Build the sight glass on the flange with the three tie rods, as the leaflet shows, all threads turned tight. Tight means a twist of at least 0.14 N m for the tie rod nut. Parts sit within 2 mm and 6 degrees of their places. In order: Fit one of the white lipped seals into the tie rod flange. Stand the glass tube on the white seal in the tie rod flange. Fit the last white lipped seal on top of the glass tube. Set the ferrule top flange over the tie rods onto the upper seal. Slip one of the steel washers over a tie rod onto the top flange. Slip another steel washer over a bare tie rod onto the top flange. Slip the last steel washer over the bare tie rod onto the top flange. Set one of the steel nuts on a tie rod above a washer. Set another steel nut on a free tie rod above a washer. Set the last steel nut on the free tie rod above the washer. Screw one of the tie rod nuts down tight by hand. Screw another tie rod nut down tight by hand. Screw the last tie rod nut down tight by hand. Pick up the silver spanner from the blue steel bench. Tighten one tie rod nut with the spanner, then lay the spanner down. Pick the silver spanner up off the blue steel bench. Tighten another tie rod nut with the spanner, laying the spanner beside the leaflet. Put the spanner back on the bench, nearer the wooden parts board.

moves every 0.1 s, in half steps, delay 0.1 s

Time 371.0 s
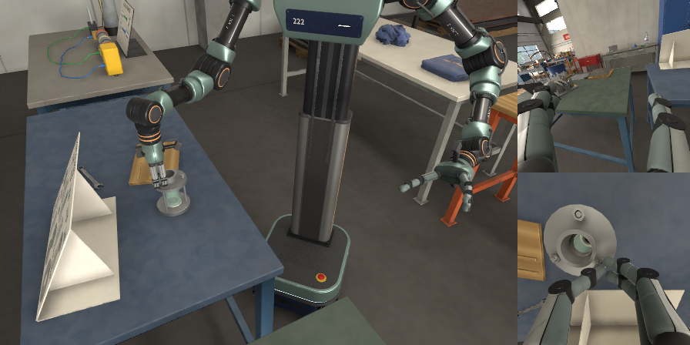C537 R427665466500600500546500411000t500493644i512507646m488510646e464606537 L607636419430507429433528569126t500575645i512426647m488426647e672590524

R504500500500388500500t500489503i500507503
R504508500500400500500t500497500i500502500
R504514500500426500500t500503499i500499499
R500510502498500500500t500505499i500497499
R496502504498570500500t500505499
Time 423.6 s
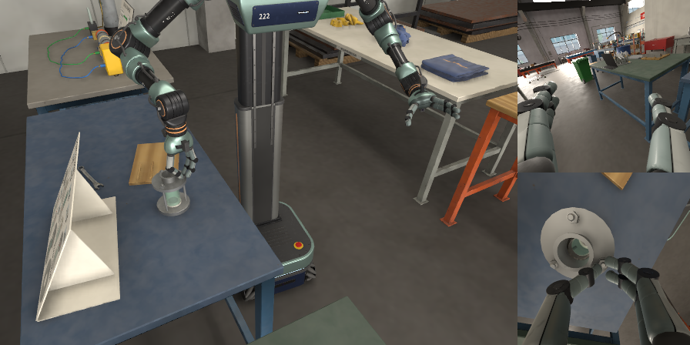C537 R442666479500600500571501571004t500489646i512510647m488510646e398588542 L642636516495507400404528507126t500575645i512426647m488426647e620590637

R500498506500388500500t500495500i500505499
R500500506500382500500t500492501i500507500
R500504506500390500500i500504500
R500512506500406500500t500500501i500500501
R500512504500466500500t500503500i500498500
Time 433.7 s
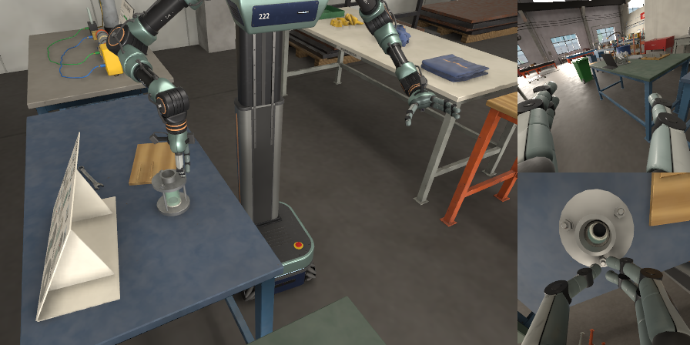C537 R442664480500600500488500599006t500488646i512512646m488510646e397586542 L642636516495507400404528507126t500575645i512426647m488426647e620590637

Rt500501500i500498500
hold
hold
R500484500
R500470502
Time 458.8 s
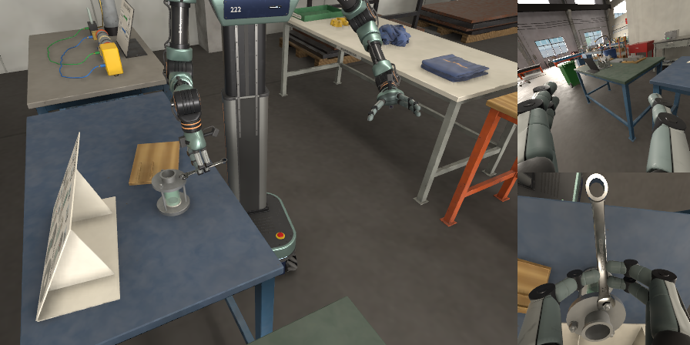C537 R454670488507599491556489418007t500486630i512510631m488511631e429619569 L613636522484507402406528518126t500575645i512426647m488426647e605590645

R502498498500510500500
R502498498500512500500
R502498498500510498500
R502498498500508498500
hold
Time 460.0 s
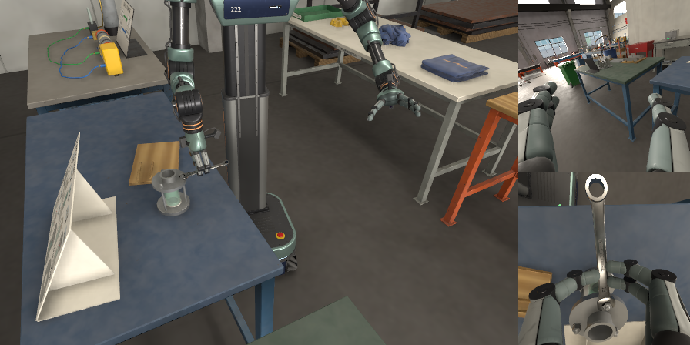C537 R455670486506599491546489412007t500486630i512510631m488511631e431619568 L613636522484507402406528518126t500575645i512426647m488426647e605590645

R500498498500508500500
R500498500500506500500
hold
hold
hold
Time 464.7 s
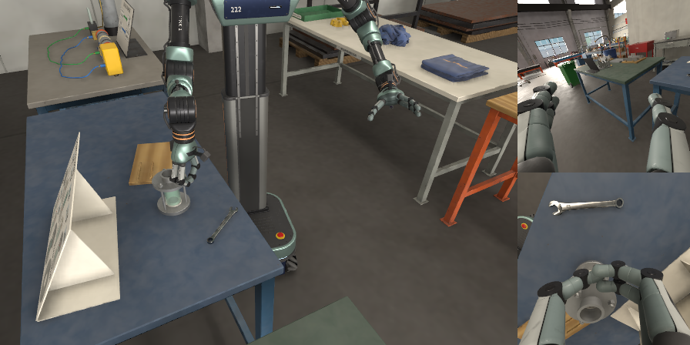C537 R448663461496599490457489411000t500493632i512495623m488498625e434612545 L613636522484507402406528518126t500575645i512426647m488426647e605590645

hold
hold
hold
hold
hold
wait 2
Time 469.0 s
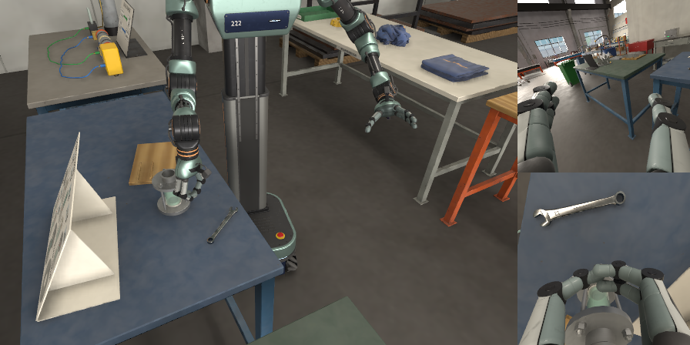C537 R450676461496599490444490418000t500493632i512496623m488498625e437623543 L613648522484507402406528518126t500575645i512426647m488426647e605602645

R555532488505598490500t500487499i500516504m500518503
R561532490505602490500i500513502
R565528494505602492500
R566528499504602494500t500499499
R552534502504580498500i500502500
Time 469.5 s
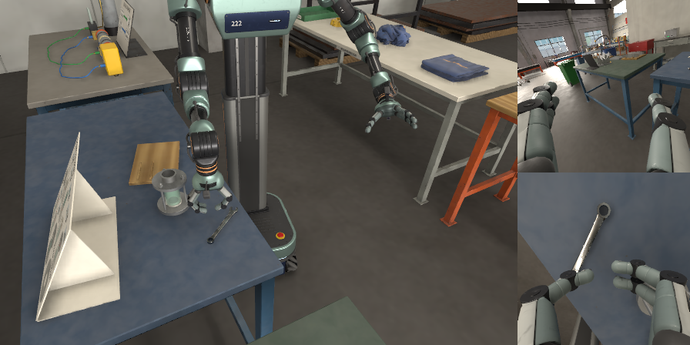C537 R467686457500600497400500498024t500478630i512519631m488520630e448618535 L613648522484507402406528518126t500575645i512426647m488426647e605602645

R536540502504554498500
R516532501502528500500
R502520502
R498510502
R498504502
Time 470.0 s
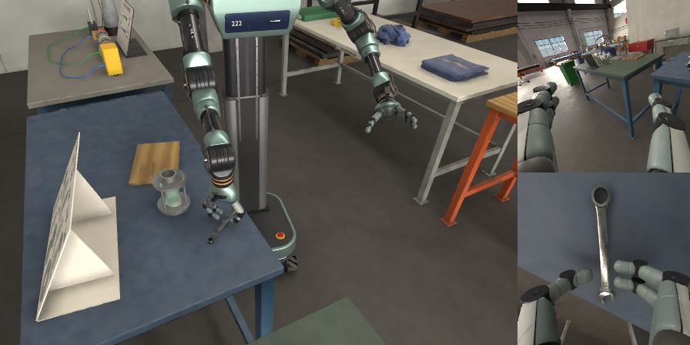C537 R475694457499600501409499541026t500478630i512521631m488521630e454612530 L613648522484507402406528518126t500575645i512426647m488426647e605602645

hold
hold
hold
R496502500
R496508500
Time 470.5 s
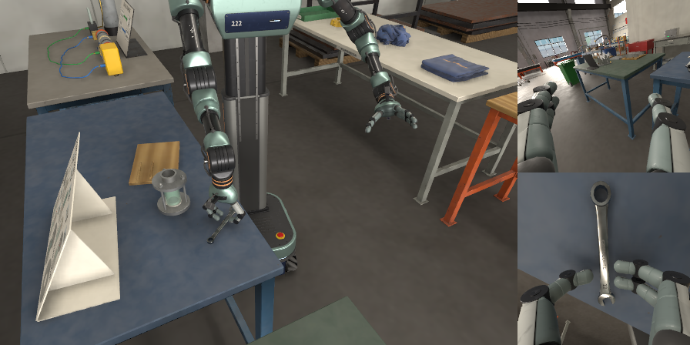C537 R475695457500600500408499540026t500478630i512521631m488521630e454612530 L613648522484507402406528518126t500575645i512426647m488426647e605602645

R496510500
R496510502
R498510502498500498500
R498508502
hold
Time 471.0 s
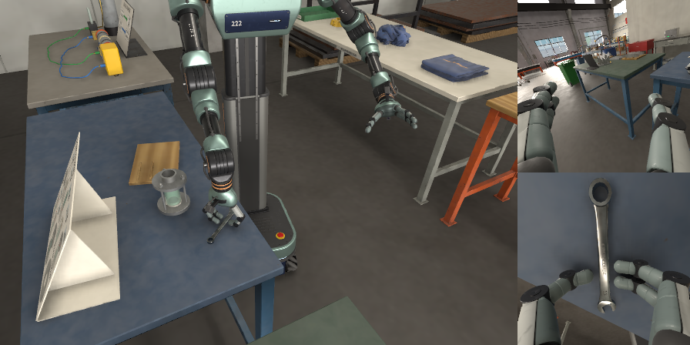C537 R475698457500600500408500540026t500478629i512521630m488521630e454611528 L613648522484507402406528518126t500575645i512426647m488426647e605602645

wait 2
Rt500505500i500496500m500496500
hold
Rt500505500i500495500m500496500
Rt500503500i500496500m500496500
Ri500496501m500496501
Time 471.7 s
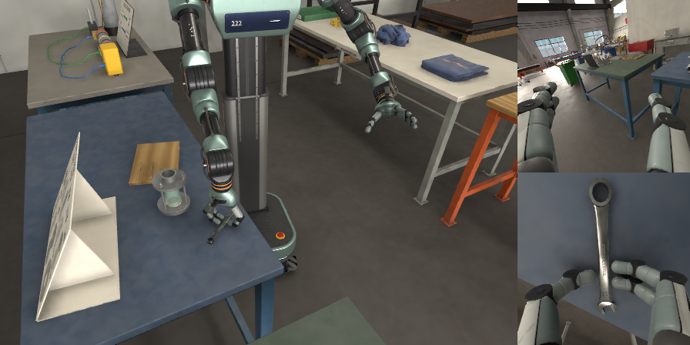C537 R475698457500600500408501540018t500483629i512517630m488517630e454611528 L613648522484507402406528518126t500575645i512426647m488426647e605602645

Rt500502501i500496501m500496501
Rt500503501i500496501m500496501
Rt500503500i500495500m500495500
Rt500499500i500499500m500495500
Rt500502498i500498499m500498499
hold
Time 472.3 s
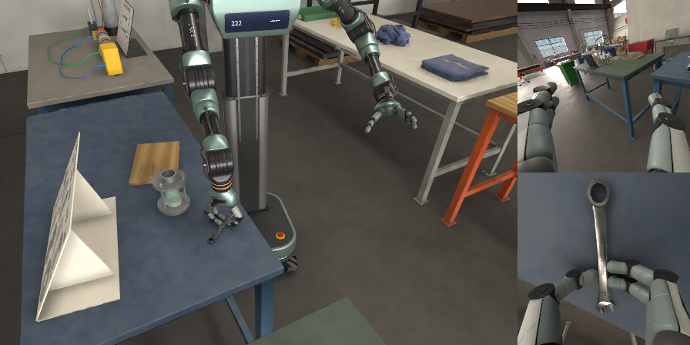C537 R475698457500600500408501540010t500485630i512512631m488511631e454611528 L613648522483507402406528518126t500575645i512426647m488426647e605602645

R498496502t500504498i500497499m500499499
R498490502
R498484502m500498499
R498478502t500503499
R496466502500496500500t500504499m500497499
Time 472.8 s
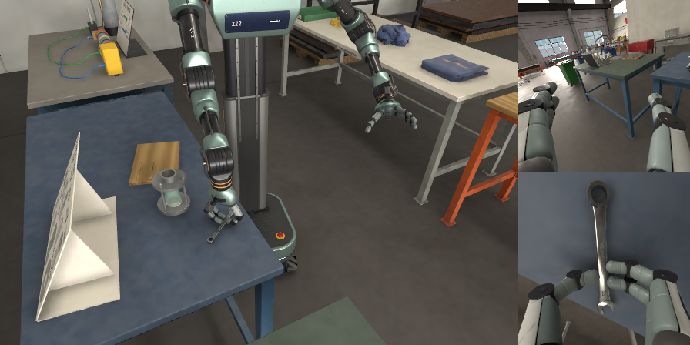C537 R475696457500600500408500540008t500486629i512511631m488511630e454612529 L613648522484507402406528518126t500575645i512426647m488426647e605602645

R488448501500486500500t500504498i500496498
R468426496498458502500t500505497m500496498
R446410492496430504500t500506497i500495497m500495498
R432406495494410504500
R430414501496400506500i500494497m500494497
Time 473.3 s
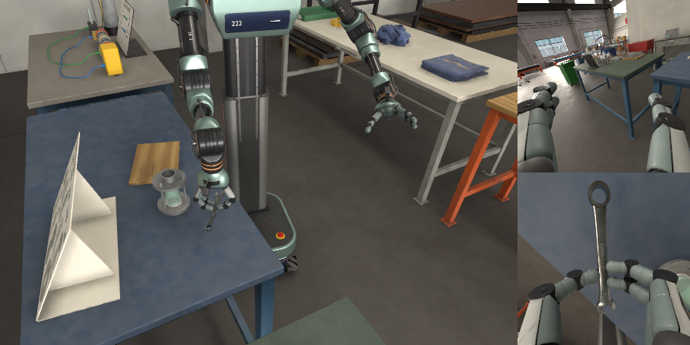C537 R469681455499600498401499512008t500487629i512511631m488511631e450616534 L613648522483507402406528518126t500575645i512426647m488426647e605602645

R435430508495396508500
R441442514495396510500t500507496i500493496m500493496
R444464522497398514500
R450486525499406514500t500508495i500492496
R463514519499438508500
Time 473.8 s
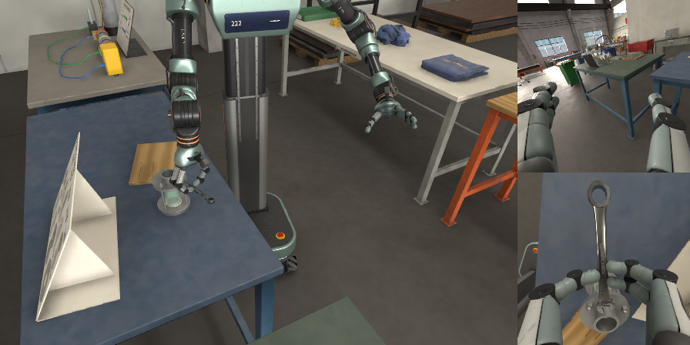C537 R452664458496600491432491427008t500487630i512511631m488511631e437621539 L613648522483507402406528518126t500575645i512426647m488426647e605602645

R477532510500476502500t500509494i500491495m500492495
R484528505502494502500
R488514503t500510494m500491495
R494504502500500500500
Rt500511493i500490493m500490494
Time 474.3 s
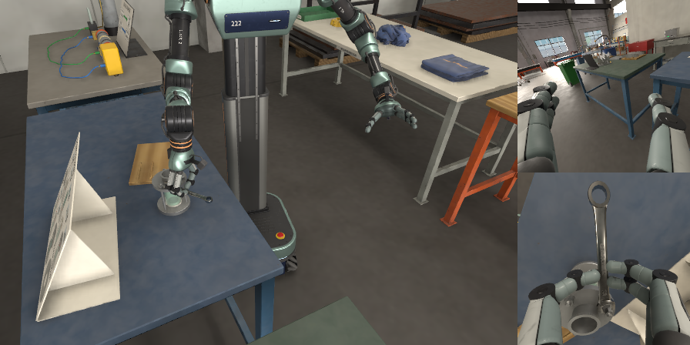C537 R446669460495599490457489411008t500487629i512511631m488511631e432622543 L613648522484507402406528518126t500575645i512426647m488426647e605602645

R498498504
hold
Rt500513492i500488493m500489493
hold
R498498500
Rt500514491i500487492m500488493
R498498502
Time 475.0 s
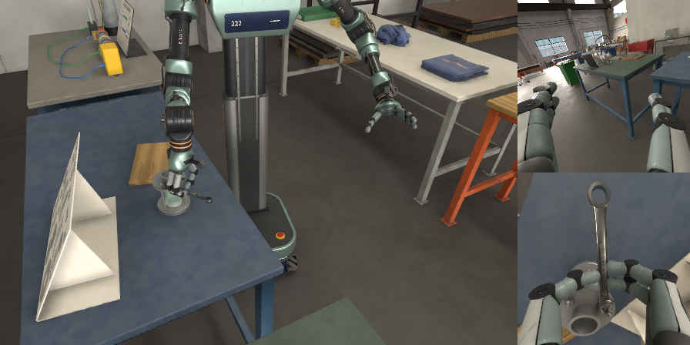C537 R446669460495599490456489411007t500487630i512511631m488511631e432622543 L613648522484507402406528518126t500575645i512426647m488426647e605602645

R496500502498502500500t500515490i500486491m500487492
R494500500496504500500
R492500501
R492500501t500516489i500485490m500486491
R494498502
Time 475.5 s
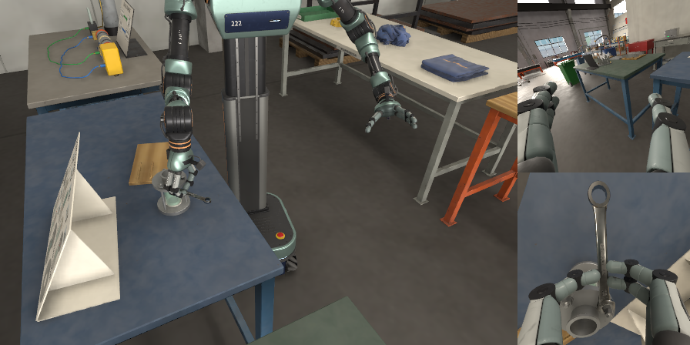C537 R445670460495599489455488412007t500487630i512511631m488511631e431623544 L613648522484507402406528518126t500575645i512426647m488426647e605602645

R494498502
Rt500517488i500484489m500485490
hold
hold
Rt500518487i500483488m500484489
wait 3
R496498504498500498500
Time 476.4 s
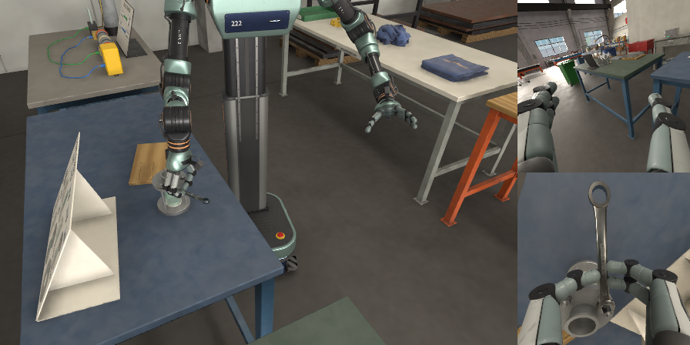C537 R444670460495599489455487412007t500487630i512511631m488511631e430623544 L613648522484507402406528518126t500575645i512426647m488426647e605602645

R492498503
R490498503
R490498503
R490498503
R492498503
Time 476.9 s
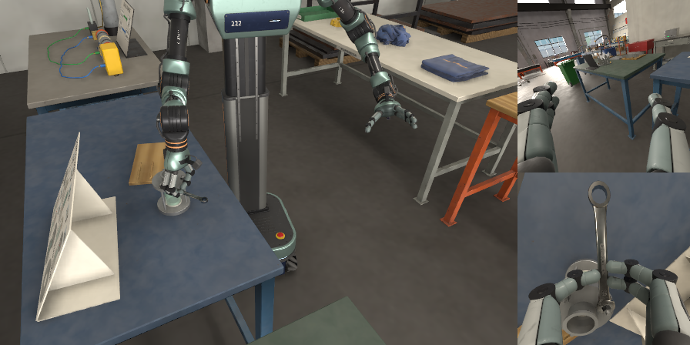C537 R442670461496599488455487412007t500487630i512511631m488511631e429623545 L613648522484507402406528518126t500575645i512426647m488426647e605602645

R494498504
R494498502
R496498502
hold
hold
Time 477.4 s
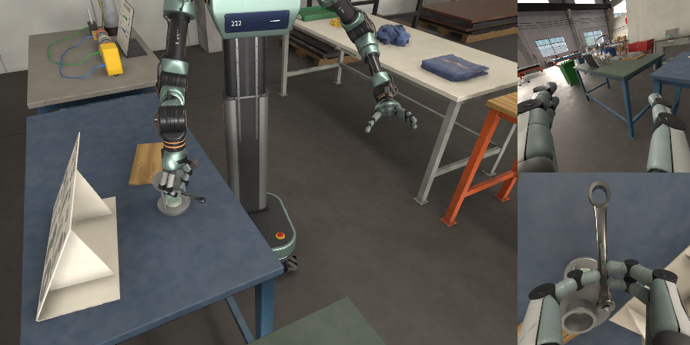C537 R441670461496599488455487412007t500487630i512511631m488511631e427623545 L613648522484507402406528518126t500575645i512426647m488426647e605602645

R496498498500506500500
R494498494500514500500
R495498492500518500500
R495498492500518500500
R494496494500514500500
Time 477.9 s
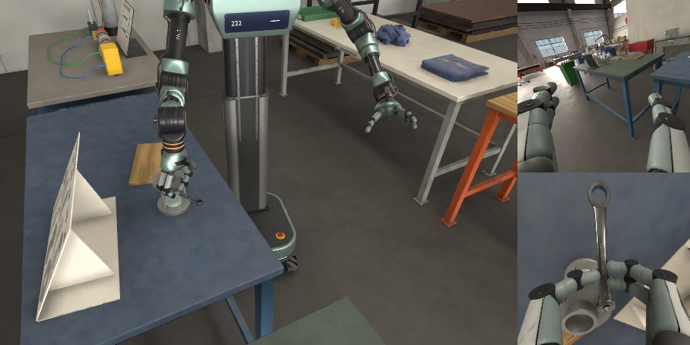C537 R440670459494599489446487417007t500487630i512511631m488511631e428622544 L613648522484507402406528518126t500575645i512426647m488426647e605602645

hold
hold
R498498500
hold
hold
R496498496500508500500
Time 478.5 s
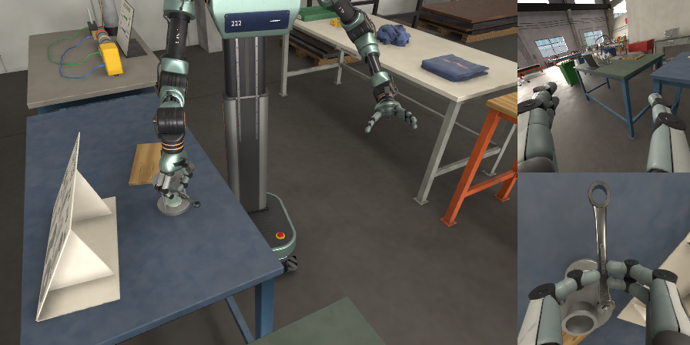C537 R440670459494599489442487419007t500487630i512511631m488511631e428622543 L613648522484507402406528518126t500575645i512426647m488426647e605602645

R492498493500516500500
R493498491500520500500
R493496491500518500500
R494496494500514500500
hold
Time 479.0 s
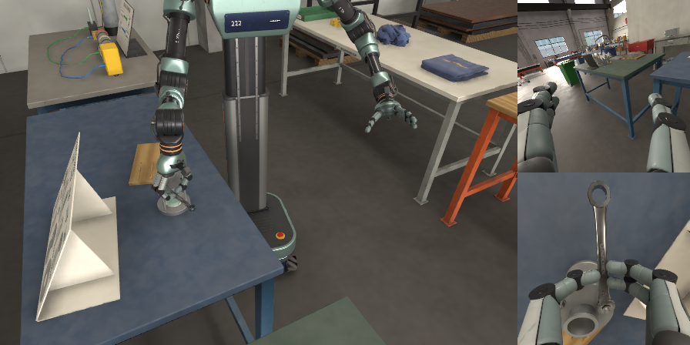C537 R438670457493599490431488428007t500487630i512511631m488511631e428621541 L613648522484507402406528518126t500575645i512426647m488426647e605602645

R498498500
hold
hold
R496498496500508500500
R492498493500516500500
R491496491498520500500
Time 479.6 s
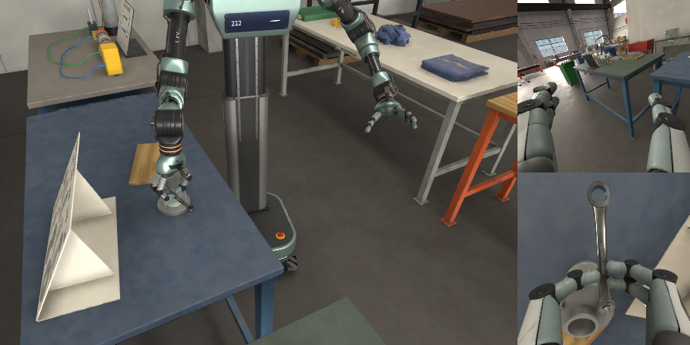C537 R438670457492599490430488430007t500487630i512511631m488511631e428620540 L613648522484507402406528518126t500575645i512426647m488426647e605602645

R490496493498518500500
R492496495500512500500
R496498498500508500500
hold
R498498500
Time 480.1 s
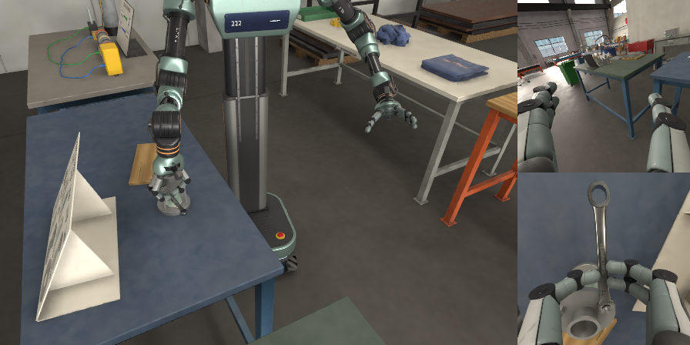C537 R436670455491599491420488442007t500487630i512511631m488511631e428619538 L613648522484507402406528518126t500575645i512426647m488426647e605602645

hold
hold
R494498498500508500500
R490498495500516500500
R490498493500518500500
R490496493500518500500
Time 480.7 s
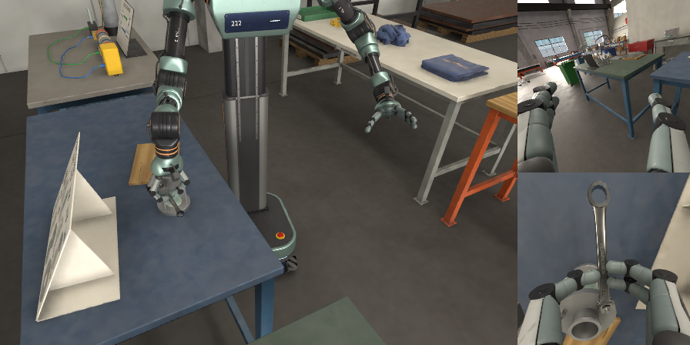C537 R435670454490599492416488448007t500487630i512511631m488511631e428619537 L613648522484507402406528518126t500575645i512426647m488426647e605602645

R492496495500514500500
R494498498
hold
hold
hold
R494498498500508500500
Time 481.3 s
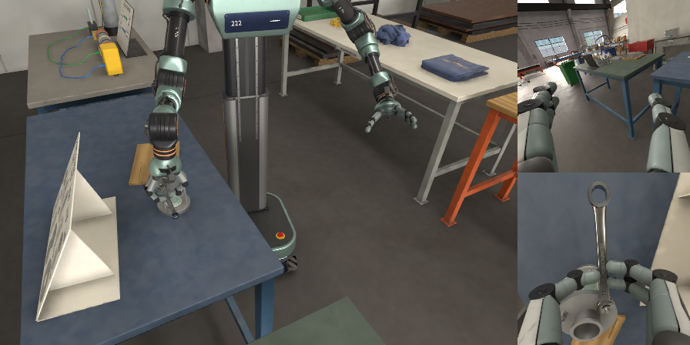C537 R434670454490599493412488455007t500487630i512511631m488511631e428618536 L613648522484507402406528518126t500575645i512426647m488426647e605602645

R490496495500516500500
R488496495500520500500t500518488i500482487m500483489
R488498495500518500500
R490498497500512500500
R494496498498508500500
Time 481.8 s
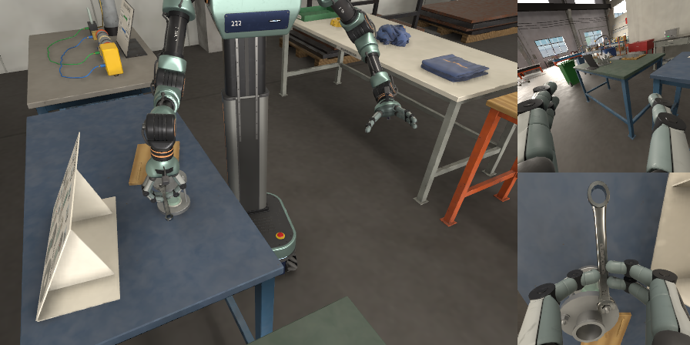C537 R432670453489599494407488465007t500487630i512511631m488511631e427617534 L613648522484507402406528518126t500575645i512426647m488426647e605602645

hold
R498498500
hold
hold
R494498498500508500500
R490498497500516500500
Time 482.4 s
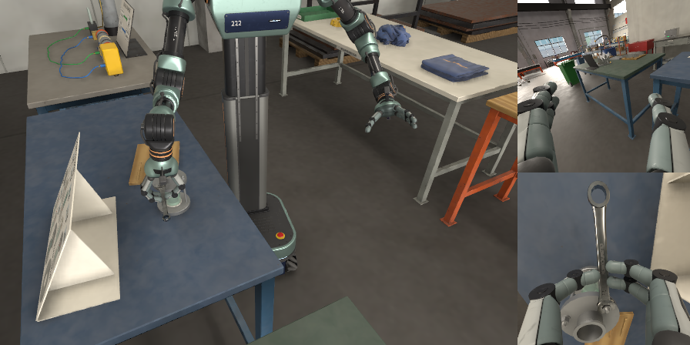C537 R432670452489599494406488469007t500487630i512511631m488511631e427616534 L613648522484507402406528518126t500575645i512426647m488426647e605602645

R486498497500520500500
R486498497500518500500
R490498497500514500500
hold
R496498500500504500500
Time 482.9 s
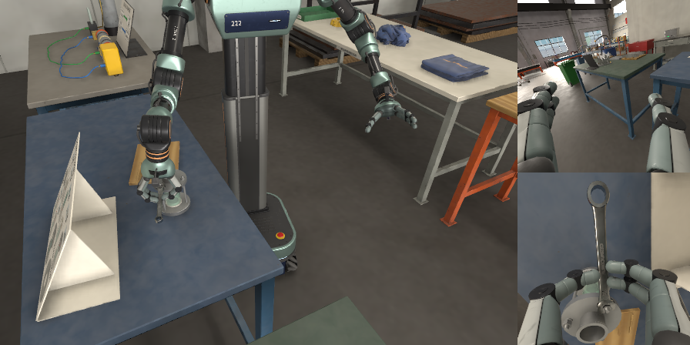C537 R429670452488599496402488482007t500487630i512511631m488511631e426615533 L613648522484507402406528518126t500575645i512426647m488426647e605602645

hold
hold
R496496500500504502500
R494496500500506500500
R494498500500508500500
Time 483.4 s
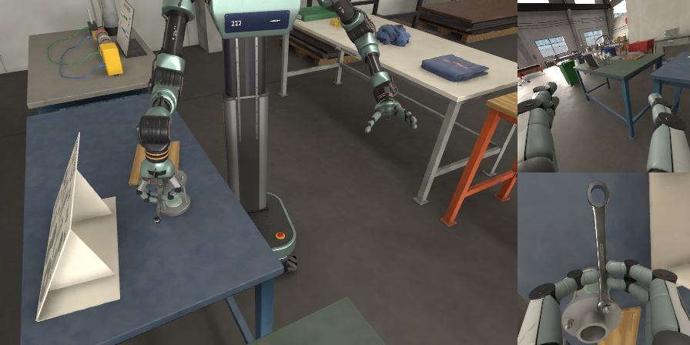C537 R429670452488599497402488484007t500487630i512511631m488511631e426615532 L613648522484507402406528518126t500575645i512426647m488426647e605602645

R494498500500508500500
R496498500500506500500
hold
hold
hold
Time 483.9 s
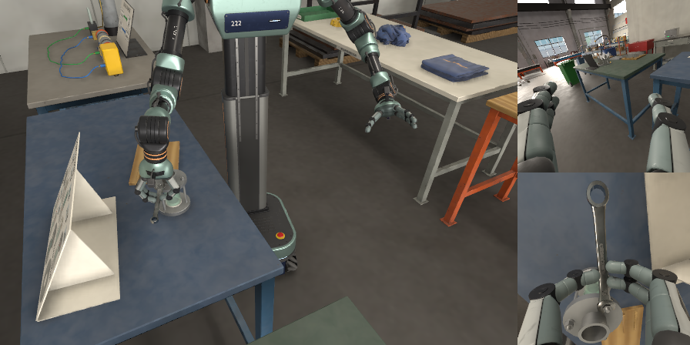C537 R428670451488599498401488490007t500487630i512511631m488511631e426614532 L613648522484507402406528518126t500575645i512426647m488426647e605602645

hold
R492498499498510500500
R488498499498516500500
R488498499500518500500
R490498501502516500500
R494498502500510500500
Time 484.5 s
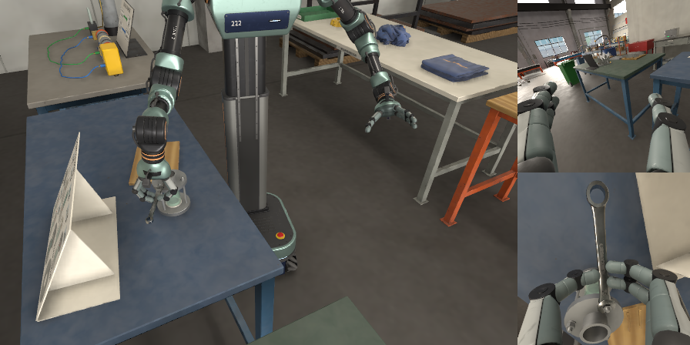C537 R426670451488599498401488499007t500487630i512511631m488511631e425614531 L613648522484507402406528518126t500575645i512426647m488426647e605602645

hold
hold
R504498502500494500500
R508498501500488500500
R508498495500490500500
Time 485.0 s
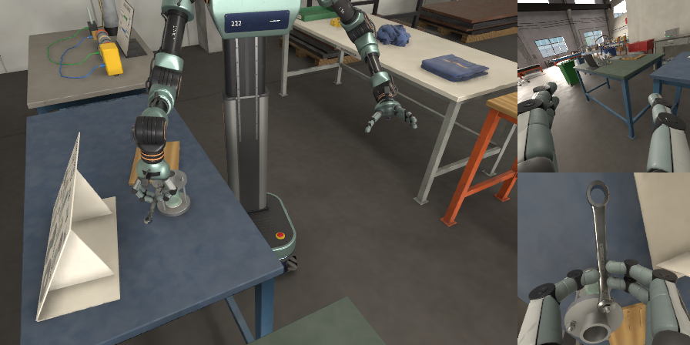C537 R426670451488599498401487498007t500487630i512511631m488511631e425614531 L613648522484507402406528518126t500575645i512426647m488426647e605602645

R507496486
R507496484
R505494482
R505488482
R505476484
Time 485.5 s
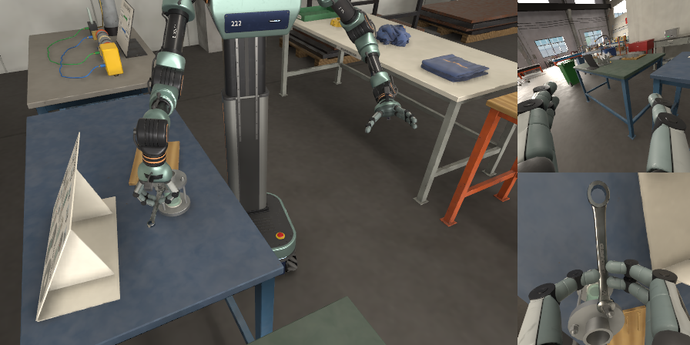C537 R428669447488599498401488495007t500487630i512511631m488511631e428612528 L613648522484507402406528518126t500575645i512426647m488426647e605602645

R503464490t500518489m500483488
R500454494
R498448498
R498452502
R498470502
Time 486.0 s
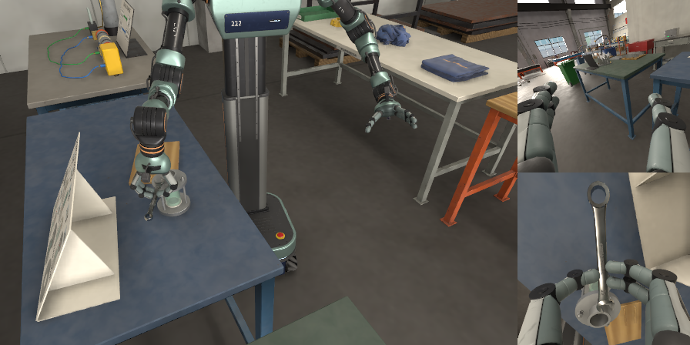C537 R429659444488599498401487495007t500486631i512510631m488510630e429609525 L613648522484507402406528518126t500575645i512426647m488426647e605602645

Ri500484488m500485490
Rt500517487i500488492m500489493
Rt500510494i500494500m500493499
Ri500494499
Rt500510493i500493498m500493498
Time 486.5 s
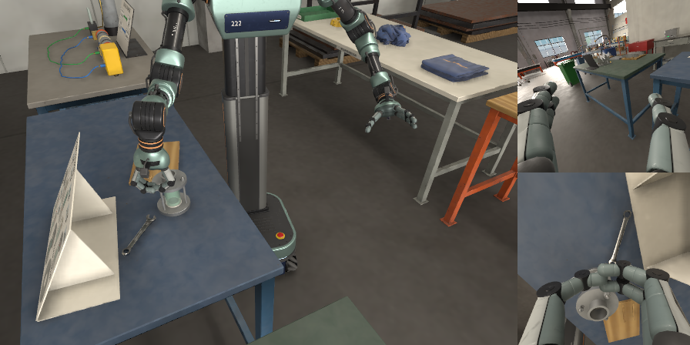C537 R429656444488599498401487495000t500496626i512501625m488501625e428608524 L613648522484507402406528518126t500575645i512426647m488426647e605602645

Rt500512491i500491497m500491496
Rt500513490i500490496m500490495
R500502502t500514490 L500502502
R498498502t500511492i500493497m500493497 L498498502
R498496502t500505496i500498500m500498500
Rt500501499i500501502m500501502
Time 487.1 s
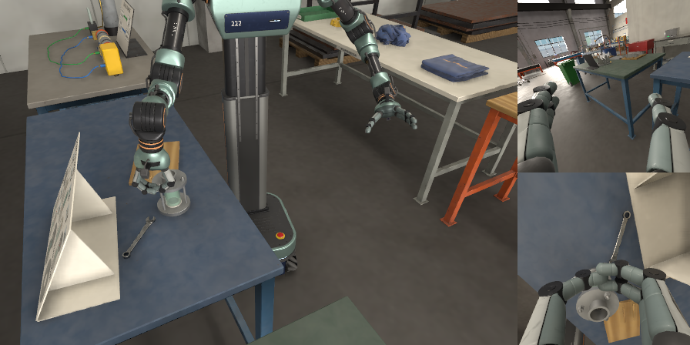C537 R429657444488599498401487495000t500497627i512499627m488500627e428608524 L613648522484507402406528518126t500575645i512426647m488426647e605602645

Rt500499500i500504502m500503502
Rt500498500i500505502m500504502
Ri500504502
hold
Ri500501501 B505504500
